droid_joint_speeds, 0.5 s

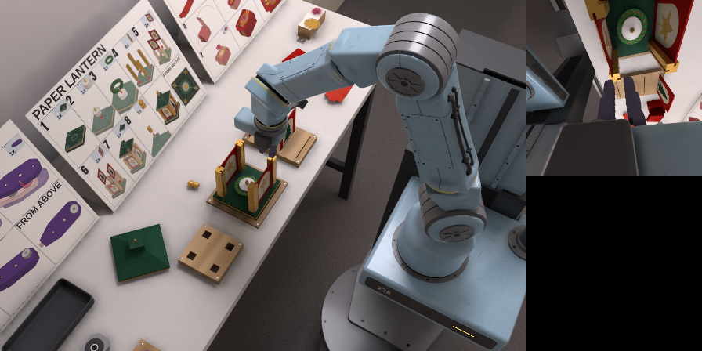R joints 61 17 -27 123 -2 49 -109, 103 -386 1005, 0 0 -100, 1 -100 0, 13. Torso joints 520. Camera 749 -24 1989, -49 -29 -82, -51 86 0

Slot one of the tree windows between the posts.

[0.55, 0.16, -0.01, -0.12, 0.12, -0.02, -0.61, 0.82, 0.000]
